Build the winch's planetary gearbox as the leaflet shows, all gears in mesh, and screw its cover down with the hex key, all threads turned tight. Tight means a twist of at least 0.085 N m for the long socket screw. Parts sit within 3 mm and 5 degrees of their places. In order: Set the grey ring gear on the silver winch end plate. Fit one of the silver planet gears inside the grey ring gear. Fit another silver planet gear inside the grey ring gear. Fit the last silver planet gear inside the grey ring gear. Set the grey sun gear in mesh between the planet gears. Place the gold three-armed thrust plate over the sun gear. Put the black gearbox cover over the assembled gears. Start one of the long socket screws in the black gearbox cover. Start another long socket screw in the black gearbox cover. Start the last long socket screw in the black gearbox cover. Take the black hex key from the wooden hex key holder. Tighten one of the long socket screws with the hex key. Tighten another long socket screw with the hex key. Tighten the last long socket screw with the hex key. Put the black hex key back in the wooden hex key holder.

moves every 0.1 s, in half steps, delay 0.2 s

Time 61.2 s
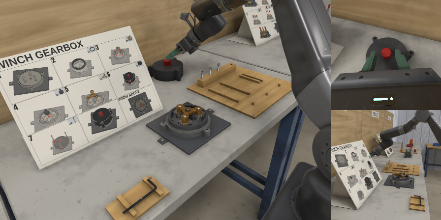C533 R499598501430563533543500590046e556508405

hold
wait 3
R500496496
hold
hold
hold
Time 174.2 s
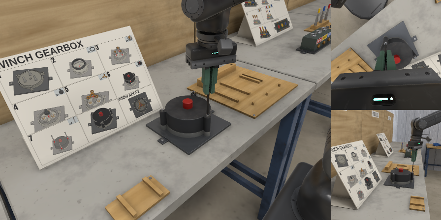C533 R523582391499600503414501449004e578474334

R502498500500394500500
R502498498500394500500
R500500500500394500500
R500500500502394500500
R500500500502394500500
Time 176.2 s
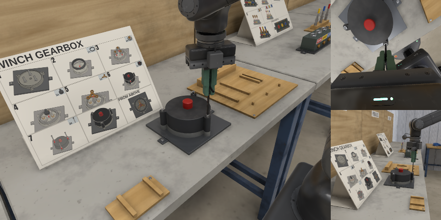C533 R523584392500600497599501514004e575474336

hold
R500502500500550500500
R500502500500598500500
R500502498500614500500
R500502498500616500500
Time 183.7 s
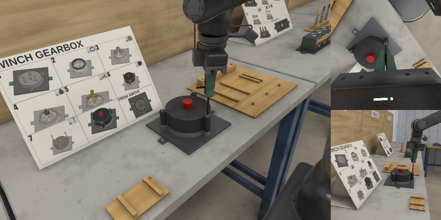C533 R523584391497600502485501401004e577474334

R500502500498612500500
R498502500498612500500
R500502500500612500500
R500502500500612502500
R500502500500612502500
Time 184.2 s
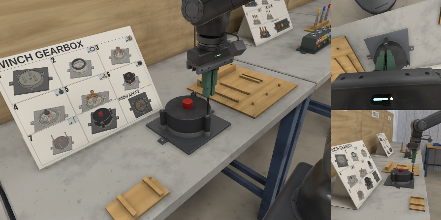C533 R522584391500600503406501465004e576474335

R500502500500612500500
R500502500500612500500
R500502500500612502500
R500502500500608502500
R500502502500586500500
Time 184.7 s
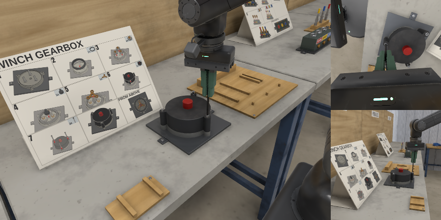C533 R522584391502600502424500565004e575474335

R500502500500560500500
R500502500500548502500
R500502500500544502500
R500502500500528500500
R500502500500512500500
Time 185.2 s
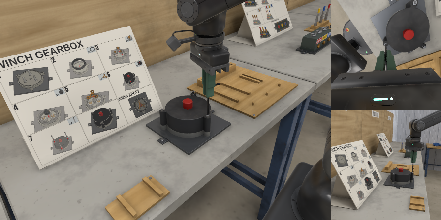C533 R522584391502600501473500596005e574474336

hold
hold
R500500500500486500500
R500496500500472500500
R500482502502472500500
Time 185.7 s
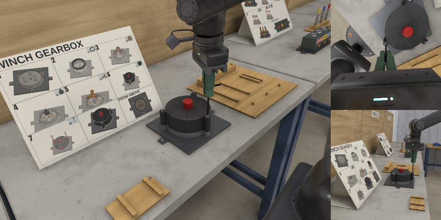C533 R522584391503600500471501596005e574474336

R500468506502472502500
R500474510500454500500
R498488516500430500500
R494498522500412500500
R494500524500400498500
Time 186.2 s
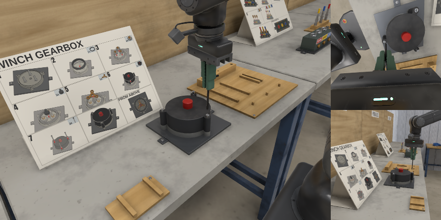C533 R522579394502600502429500571004e576474335

R494500526500394498500
R494500526500392500500
R494500524500390500500
R496498524502390500500
R496500526502390500500
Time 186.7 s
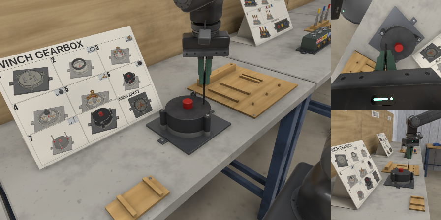C533 R520579401500600503401500487004e572475338

R496500526500390500500
R494500526500390500500
R496500524502390500500
R496500524502390500500
R496498526502390498500
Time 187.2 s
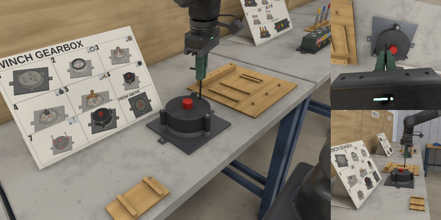C533 R519579408497600502462500407004e569475342

R496498526502390498500
R494500526500390500500
R494498526500390500500
R496500526500390500500
R496498526502388500500
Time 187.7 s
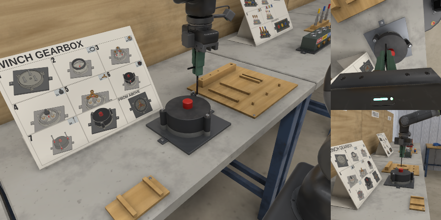C533 R518579416498600498570501428004e564477348

R496500524502390500500
R496500522500400500500
R496500522500412500500
R496506516502428500500
R498512510502446500500
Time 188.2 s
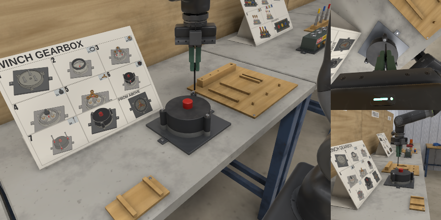C533 R516580423500600497599501514004e560479354

R500510504500470500500
hold
hold
hold
hold
hold
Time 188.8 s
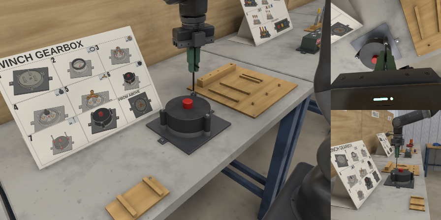C533 R516581424500600498595501532004e559479356

R502498498
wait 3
R500500498500498500500
R500504498
R500506498
R500504498
R502504498
R502506498
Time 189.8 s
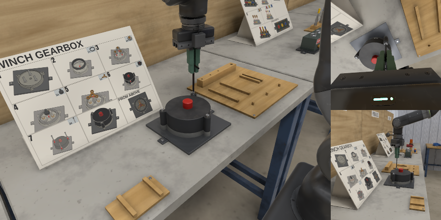C533 R516582424500600498594501533004e558480356

hold
hold
R500500498500548500500
R500500498500596500500
R502500498500612500500
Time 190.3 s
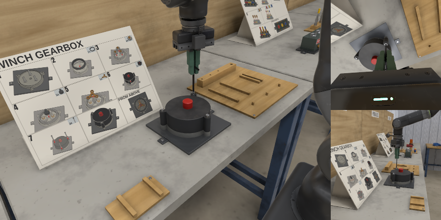C533 R516583424500600498598500519004e558480356

R502500498498614500500
R500500498498614500500
R500500498500614498500
R500500498500614500500
R502500498500614500500
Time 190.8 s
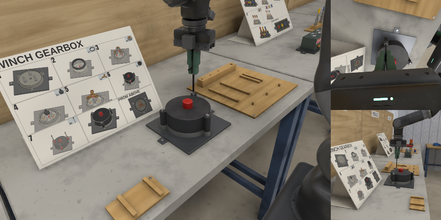C533 R516583424498600498571500429004e559479356

R502500498500614500500
R500500498500614500500
R500500498498614500500
R500500498498616500500
R502500498500616500500
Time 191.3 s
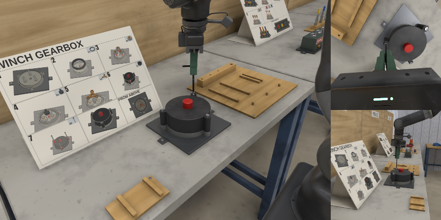C533 R516583424498600501459500409004e559479355

R502500498500614500500
R502500498500614500500
R500500498500614500500
R502500498500614500500
R502500500498614500500
